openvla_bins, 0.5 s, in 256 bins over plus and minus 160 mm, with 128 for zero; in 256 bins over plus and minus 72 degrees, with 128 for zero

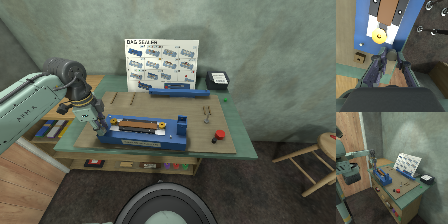R -267 67 519, 0 69 72, 24 70 -67, 25. Base. Camera 518, 0 -69 -73

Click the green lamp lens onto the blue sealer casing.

128 125 125 128 128 128 86 128 128 128
